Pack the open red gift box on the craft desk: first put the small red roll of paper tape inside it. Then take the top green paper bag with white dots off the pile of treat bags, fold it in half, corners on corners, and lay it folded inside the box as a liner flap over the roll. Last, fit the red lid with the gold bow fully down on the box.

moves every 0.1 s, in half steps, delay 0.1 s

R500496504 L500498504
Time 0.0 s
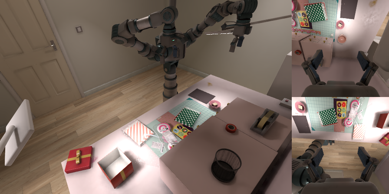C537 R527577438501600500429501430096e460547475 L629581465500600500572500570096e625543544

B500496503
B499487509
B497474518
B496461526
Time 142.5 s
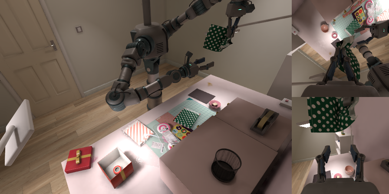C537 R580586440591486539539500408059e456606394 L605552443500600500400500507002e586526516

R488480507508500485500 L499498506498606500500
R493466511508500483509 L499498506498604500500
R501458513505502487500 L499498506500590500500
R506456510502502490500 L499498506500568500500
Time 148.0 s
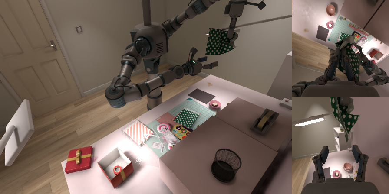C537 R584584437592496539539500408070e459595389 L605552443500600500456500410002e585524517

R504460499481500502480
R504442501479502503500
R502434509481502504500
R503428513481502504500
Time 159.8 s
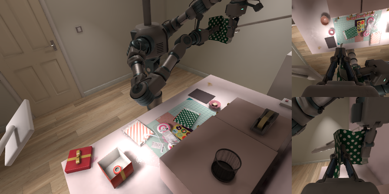C537 R591547457586486549550500413002e490593386 L605552443500600500409500459002e586526517

hold
R497496505
hold
R495496505 L497498505498496500500
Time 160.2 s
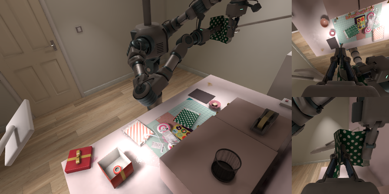C537 R592547458586486549549500413002e493594386 L605552443500600500406500467002e586526516

R484498498 L499498506498476500500
R469496491 L499498506500454500500e490498491
R463496483 L497498503500440500500
R462496477 L495498503500438500500
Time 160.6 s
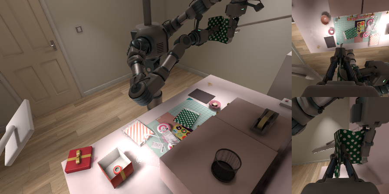C537 R588547456586486549550500413002e489592386 L605552443500600500416500446002e586525517

R469498476 L497498505500442500500
R478498480500500500528 L499498506500452500500
R487496493 L501498506500472500500
R495500505
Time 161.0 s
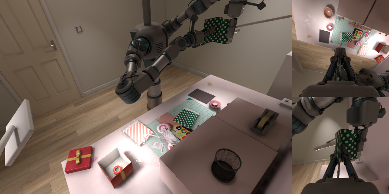C537 R582547450586486549549500413006e475586384 L604552443500600500443500418002e585524517

R500518510497500503500
R500538508494500509500
R499546506493500511500
R497544505494500509500
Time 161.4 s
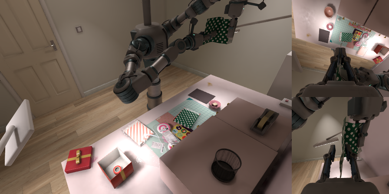C537 R582552451587491549549500413030e473586384 L605552443500600500444500417002e585524517

R496528507497500505500
hold
hold
hold
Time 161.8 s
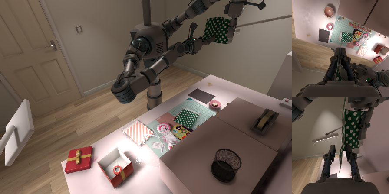C537 R582557451587494549549500413030e471586384 L605552443500600500444500417002e585524517

hold
R498514500498500501488
R497528495497500503470
R499520498
hold
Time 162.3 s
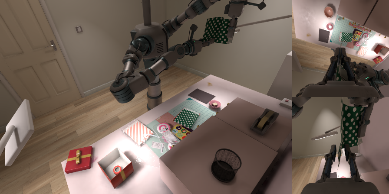C537 R582561450587496550550500413017e469585385 L605552443500600500444500417002e585524517

R499498506
R500498508 L499498506498502500500
R505498515 L499498506498516500500
R510496525 L499498506500532500500
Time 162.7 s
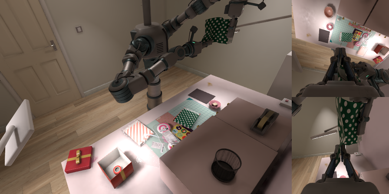C537 R582562449587496549549500413002e468585385 L605552443500600500443500418002e585524517

R522496530 L499498506500548500500
R529498534 L499498504500558500500
R536498531 L499498504500566500500
R541496528 L499498506500568500500
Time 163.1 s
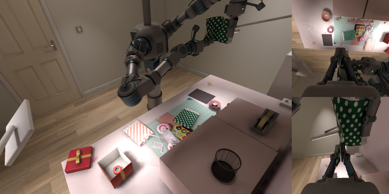C537 R586562454587496550550500413002e478592385 L605552443500600500420500440002e585525517

R542496522 L499498506498568500500
R539498516 L499498506498562500500
R524498510 L497498505500538500500
L497498505500514500500
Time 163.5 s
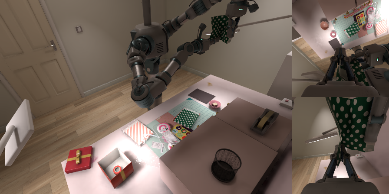C537 R595562458587496549550500413002e491597387 L605552443500600500401500486002e586526517

L495498503
hold
hold
R515498506 L499498506500520500500
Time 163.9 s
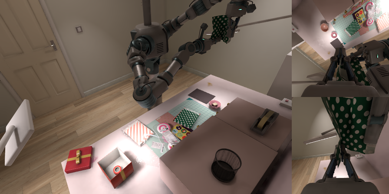C537 R596562458587496549549500413002e492597387 L605552443500600500400500492002e586526516

R530498503 L499498506500542500500
R535498500 L499498504498552500500
R533498498 L499498504498550500500
R527498498 L499498506500544500500
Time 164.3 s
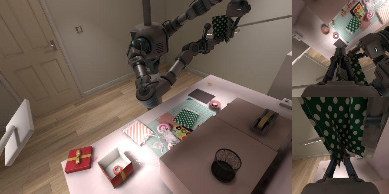C537 R601562458587496550550500413002e497597388 L605552443500600500401500517002e586526516

R519496496 L497498505500534500500
R511496498 L497496503498518500500
L497498503498506500500
L497498505
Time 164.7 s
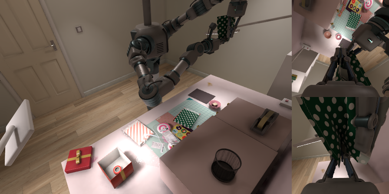C537 R606562456587496550550500413002e499596388 L605552443500600500409500540002e587527516

hold
hold
hold
R485498511 L499498504500480500500
